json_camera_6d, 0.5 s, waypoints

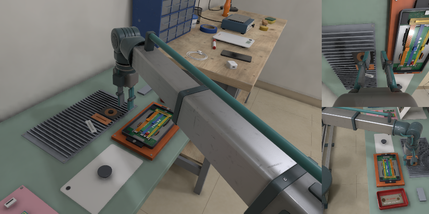R -124 -14 779, -10 81 58, 85 37 -37, 28. Camera 509, 10 -80 -58
{"arm": {"position": [-0.124, -0.014, 0.779], "rotation": [0.514, -0.462, 0.722, 0.852, 0.370, -0.370], "gripper": 0.028}}

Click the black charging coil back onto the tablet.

{"arm": {"position": [-0.179, -0.004, 0.783], "rotation": [0.513, -0.458, 0.726, 0.851, 0.377, -0.365], "gripper": 0.028}}
